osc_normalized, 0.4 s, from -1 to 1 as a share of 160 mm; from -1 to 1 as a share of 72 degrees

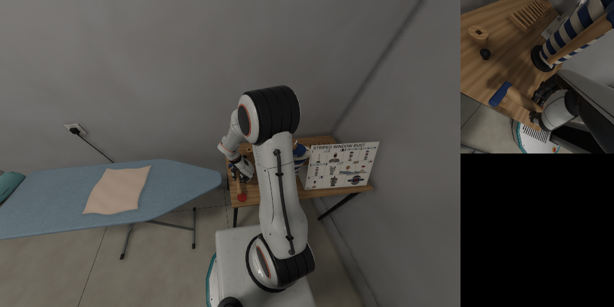R 488 38 117, -8 29 -95, -6 -96 -28, 19, tips 21 47 176, 33 88 178, 8 87 176, -15 61 80, -31 59 72. Base. Camera 18 147 920, 64 -8 -76, -13 -99 0

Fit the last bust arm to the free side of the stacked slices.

[-0.477, -0.095, 0.238, 0.170, 0.045, 0.055, 0.93, 0.000, 0.000, 0.000, 0.000, 0.000, 0.000, 0.000, 0.000, 0.000, 0.000, 0.000, 0.000, 0.000, 0.000, 0.000, 0.000, 0.000, 0.000]
